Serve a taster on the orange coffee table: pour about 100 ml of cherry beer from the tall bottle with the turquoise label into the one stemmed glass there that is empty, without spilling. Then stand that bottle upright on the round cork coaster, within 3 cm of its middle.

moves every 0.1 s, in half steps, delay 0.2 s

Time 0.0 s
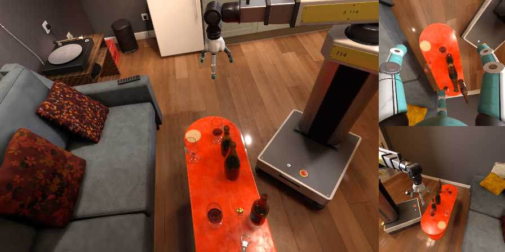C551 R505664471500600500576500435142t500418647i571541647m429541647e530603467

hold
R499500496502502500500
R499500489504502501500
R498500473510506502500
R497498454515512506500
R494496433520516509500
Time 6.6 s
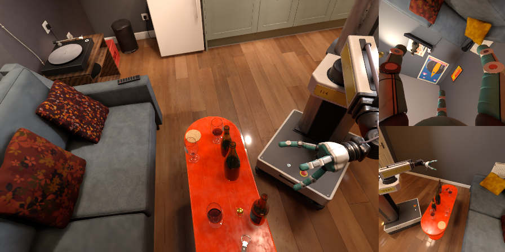C551 R555661331402512484516500401142t500418647i571541647m429541647e623654364

R500550500e500546502
R500548500e500546502
R500550500e500546502
R500552500e500546502
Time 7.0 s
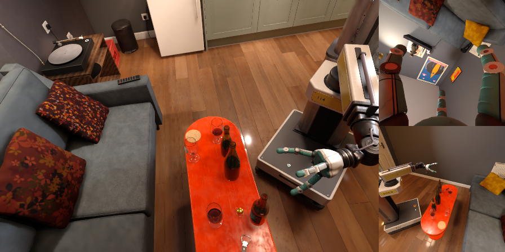C551 R555672331402512484516500401142t500418647i571541647m429541647e623664364

R500550500e500546502
R500548500e500546502
R500548500e500546502
R500544500e500546502
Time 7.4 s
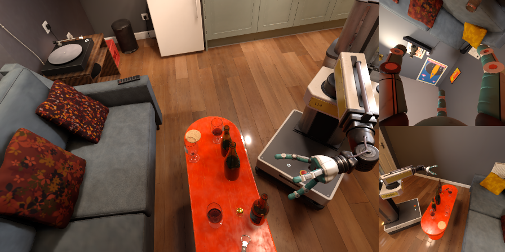C551 R555682331402512484516500401142t500418647i571541647m429541647e623674364

R500538500e500544502
R500528500e500532502
R500518500e500520502
R500508500e500510502
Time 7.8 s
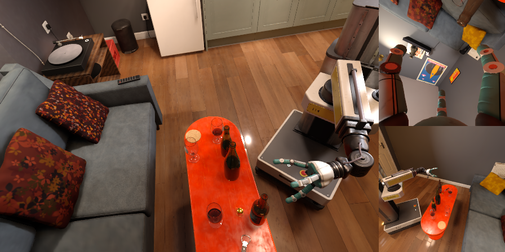C551 R555691331402511484516500401142t500418647i571541647m429541647e624683364

hold
hold
hold
R500504500
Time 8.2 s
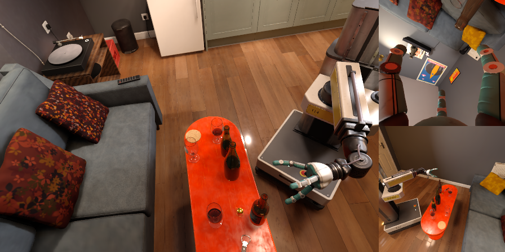C551 R555692331402510484516500401142t500418647i571541647m429541647e624686364

R500512500e500512502
R500522500e500524502
R500532500e500532502
R500540500e500540502
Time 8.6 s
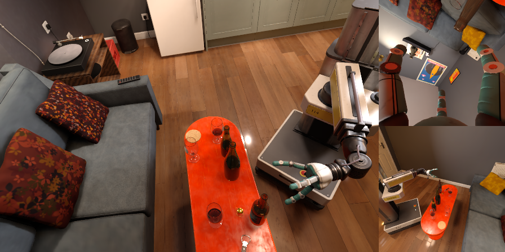C551 R555694331402511484516500401142t500418647i571541647m429541647e624687364

R500548500e500544502
R500556500e500546502
R500558500e500546502
R500554500e500546502
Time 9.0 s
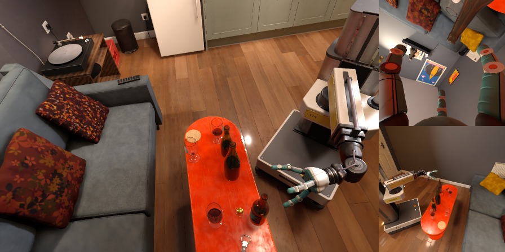C551 R555701331402511484516500401142t500418647i571541647m429541647e624695364

R500550502e500546502
R500552500e500546502
R500552500e500546502
R500550500e500546502
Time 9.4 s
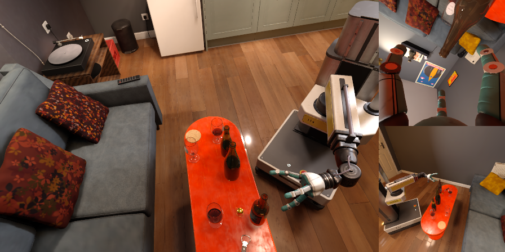C551 R555712331402512484516500401142t500418647i571541647m429541647e623705364

R500548500e500546502
R500550500e500546502
R500550500e500546502
R500550500e500546502
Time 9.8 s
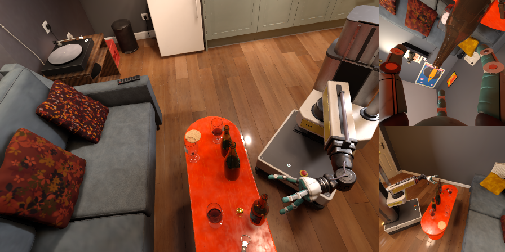C551 R555722331402512484516500401142t500418647i571541647m429541647e623715364

R500552500e500546502
R500552500e500546502
R500552500e500546502
R500550500e500546502
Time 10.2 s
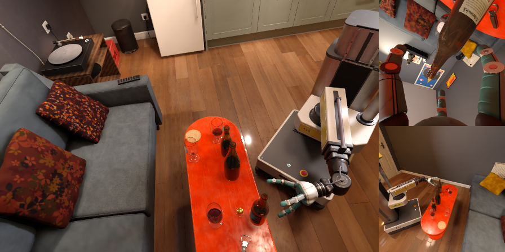C551 R555732331402512484516500401142t500418647i571541647m429541647e623725364

R500548500e500546502
R500550500e500546502
R500550500e500546502
R500552500e500546502
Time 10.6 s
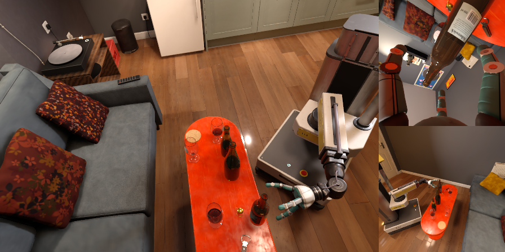C551 R555743331402512484516500401142t500418647i571541647m429541647e623735364

R500550500e500546502
R500544500e500546502
R500534500e500542502
R500522500e500528502
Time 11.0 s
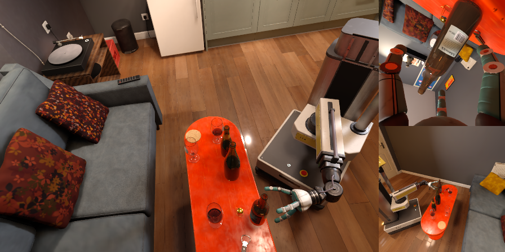C551 R555753331402512484516500401142t500418647i571541647m429541647e623745364

R500510500e500512502
hold
hold
R484500488t500502500i499499500m501499500
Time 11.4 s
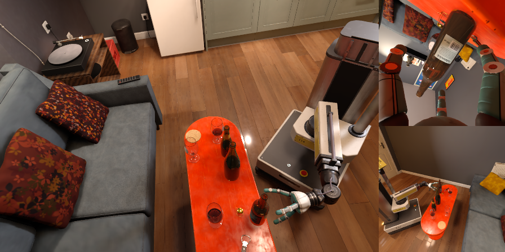C551 R555757331402510484516500401142t500418647i571541647m429541647e624751364

R466500477500498500500t500505500i496498500m504498500
R437500470t500508500i493496500m507496500
R416500473t500510500i491495500m509495500
R411502478t500510500i491495500m509495500
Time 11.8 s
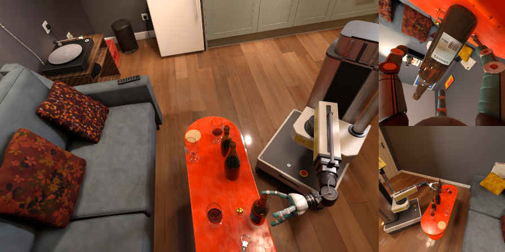C551 R550757328402510483517500401141t500422647i568539647m432539647e621751362

R423500485t500508500i491495500m509495500
R451500492t500506500i491495500m509495500
R474500496t500505500i491495500m509495500
R490500498t500505500i491495500m509495500
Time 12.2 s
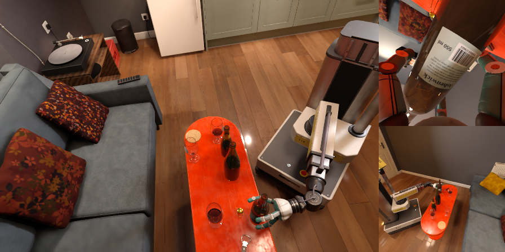C551 R533757323402511483517500401115t500434647i557533647m443533647e606751356

Rt500507500i491495500m509495500
Rt500508500i491494500m509494500
Rt500508500i490494500m510494500
Rt500508500i490494500m510494500
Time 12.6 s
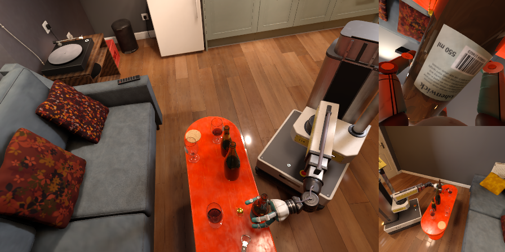C551 R531757323402511483517500402094t500441647i546527647m454527647e603751355

Rt500508500i490494500m510494500
Rt500508500i490494500m510494500
Rt500508500i490494500m510494500
Rt500499500i489494500m510494500
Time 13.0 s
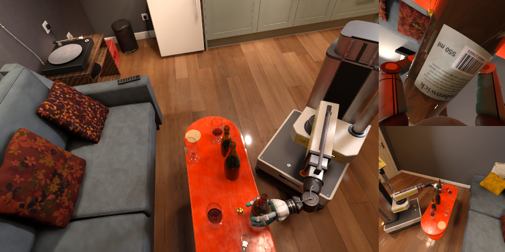C551 R531757323402511483517500401069t500451647i535520647m465520647e603751355

Ri489494499m510494499
Rt500514497i485491494m514492494
Rt500530492i475484485m525486485
Rt500540486i470480477m531482477
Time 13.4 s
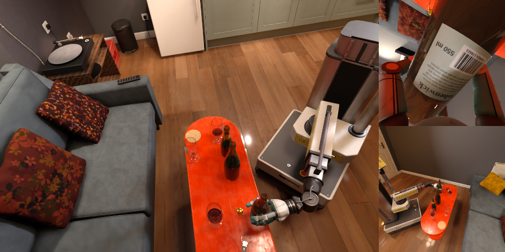C551 R531757323402511483517500402055t500451647i525516647m475514647e603751355

Ri478482483m522484484
R500502500t500531489i489484492m512485492
Ri494485496m507485496
R500502500
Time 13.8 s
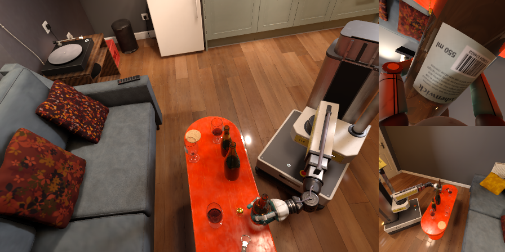C551 R531757323402510483517500402026t500460644i507510637m493509636e603751355

R500498500i493483494m508483493
R498488500e499486498
R498474500e499474498
R500462500i493483492m507484493e500462498
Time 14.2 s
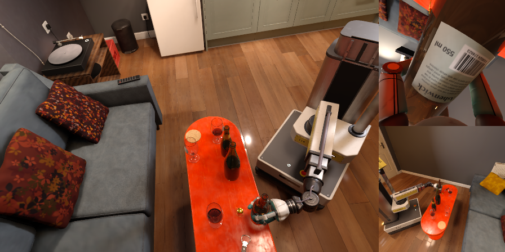C551 R531757323402510483517500402025t500463643i508509639m491508638e603751355

R502454500t500529490i494483493m506483494e500460500
R500446500502500499500e500454500
R500442500t500531489i496483494m505483495e500454500
R500446500e500454500
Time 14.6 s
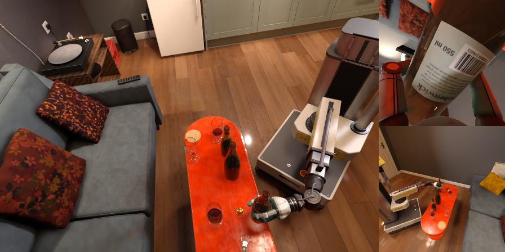C551 R531748323402509483517499401027t500459645i508509639m492508638e603744355

R501448502t500532488i497482494m504482494e500454500
R501452502e500454500
R500452500502500492500i498482495m503481494e500454500
R500450500e500454498
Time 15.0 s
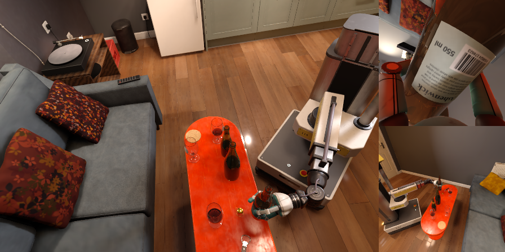C551 R531737323402508483517500401028t500459644i509509639m491508639e603734355

R500448500i499482495m502481495e500454500
R500450500i500482496m501481496e500454500
R500452500e500454500
R502452500t500533488i501482496m501480495e500454500
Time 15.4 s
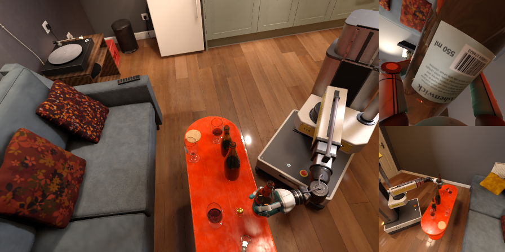C551 R531729323402508483517500401028t500458644i509508639m491508639e603724355

R501450502e500454500
R500452500i501481496e500454500
R500452500e500454500
R500450500e500454500
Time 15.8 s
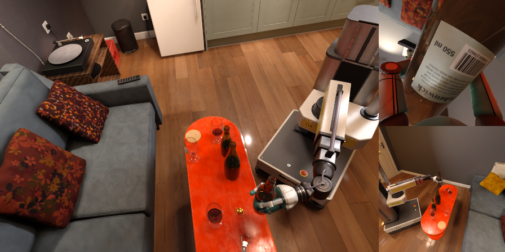C551 R531718323402508483517500401029t500458644i510508640m490508640e603714355

R501448502e500454500
R500450500e500454500
R500452500e500454500
R500458500e500454500
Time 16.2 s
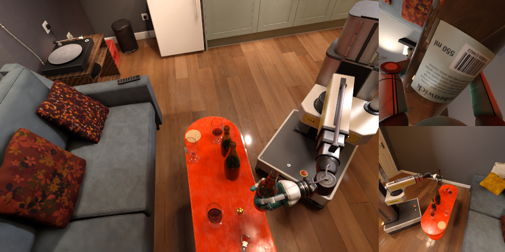C551 R531708323402508483517500401029t500458644i510508640m490508640e603704355

R501468502t500534487i501481495m500481495e500460500
R502480500
R500492500
hold
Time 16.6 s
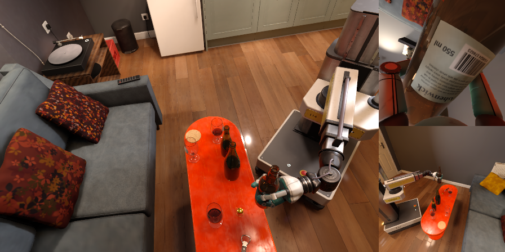C551 R531700323402510483517500401029t500458644i510508640m490508640e603694355

hold
hold
hold
hold
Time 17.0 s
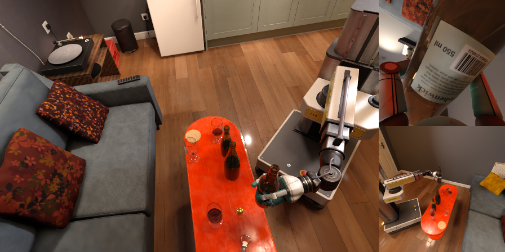C551 R531699323402510483517500401029t500458644i510508640m490508639e603693355

hold
hold
hold
R495502505500502498500
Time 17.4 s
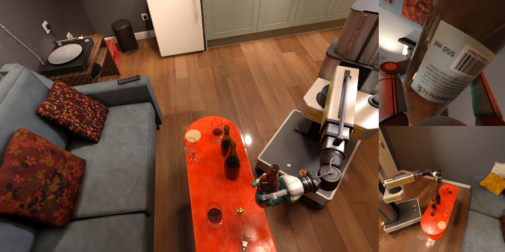C551 R531699323402510483517500401029t500458644i510508640m490508639e603693355

R485500511498504500500
R464496522492510500500
R444492534485514501500
R425492545481520502500
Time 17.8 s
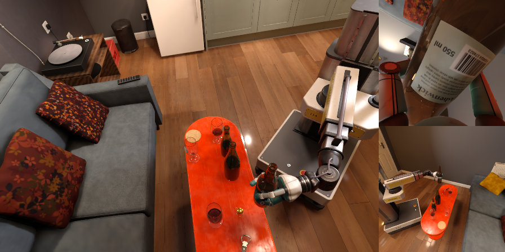C551 R529699324402510485515498401029t500458643i510508640m490508639e602693355

R414496555478522499500
R409504558476524496500
R413510559473524493500
R416520556471524491500
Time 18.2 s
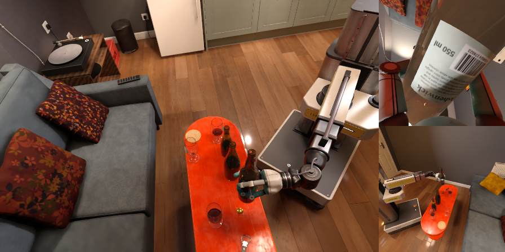C551 R512697335400507498501483401029t500458643i510508640m490508639e590693356

R419528552468524488500
R424536547466526486500
R429544546465526483500
R432550543464524481500
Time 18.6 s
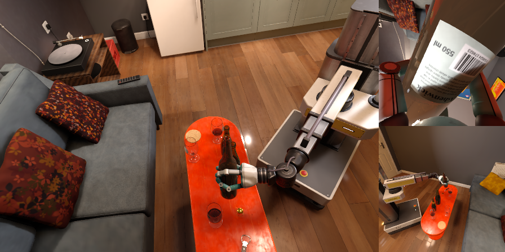C551 R494701346402514513483462409029t500457643i510507640m490507639e574693357

R436554542464524479500
R439556540462524478500
R441560539462522478500
R443562539463522476500
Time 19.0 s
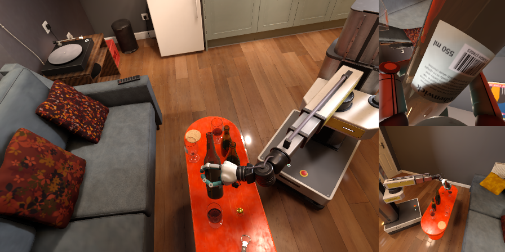C551 R480712356408531524462444427029t500457643i510507640m490507639e557693357

R445562538463522474500
R445562538461522474500
R445560538461520476500
R445556538461520476500
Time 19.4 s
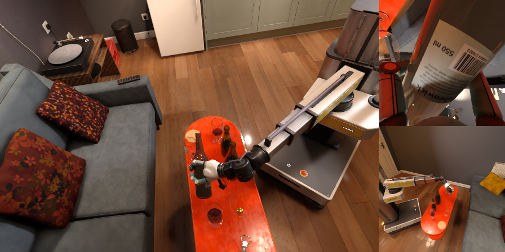C551 R469723363417549527444435448029t500457643i510507640m490507639e540693361

R448552537461520476500
R453546534462518478500
R458536529466514481500
R468526521473512485500
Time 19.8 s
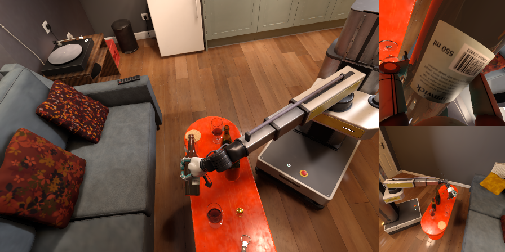C551 R457736372432570521427435480029t500457643i510507640m490507639e522693370

R478518515480508489500
R487510509487504493500
R495504505493502494500
R500502502497502497500e495504505
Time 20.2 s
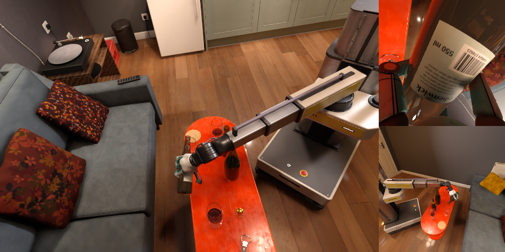C551 R450741376440579513420440496029t500457643i510507640m490507639e511693378

Re500506502
hold
hold
R502500499497500497500
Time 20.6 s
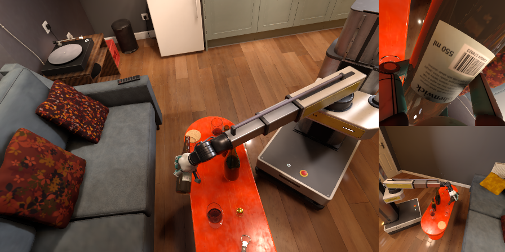C551 R450741376440579512420440498029t500457643i510507640m490507639e509692379

Re500504502
Re501506502
R502502500e501506502
Re502508500
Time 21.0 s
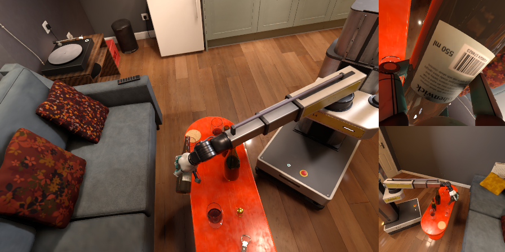C551 R450741376441580511420441499029t500457643i510507640m490507639e509692379

hold
hold
hold
hold
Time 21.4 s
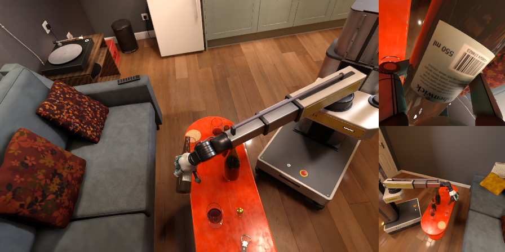C551 R450741376441580511420440499029t500457643i510507640m490507639e509692379

R500496502495504503500
R495492503492508506500
R488494505488514507500
R478498505484518504500
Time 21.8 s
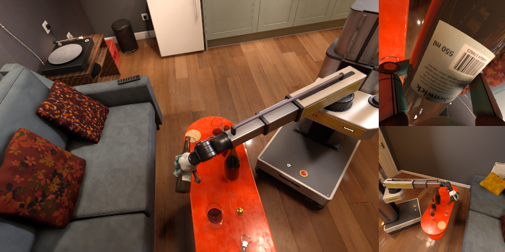C551 R449741376439579511421439501029t500457643i510507640m490507639e509692379

R476500506485518502500t500536489i479487483m521486484
R480502507487514501500
R488502505490510500500
R495502505494506499500i484486488m517485488
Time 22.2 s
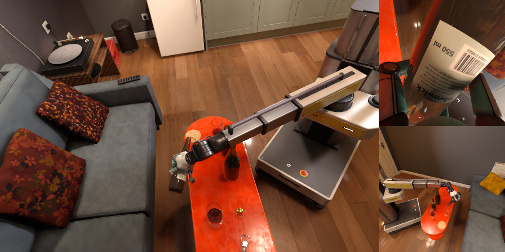C551 R445740377438577511424437514027t500457644i508507639m491507639e507692380

R500500502
R500500500498500500500
hold
hold
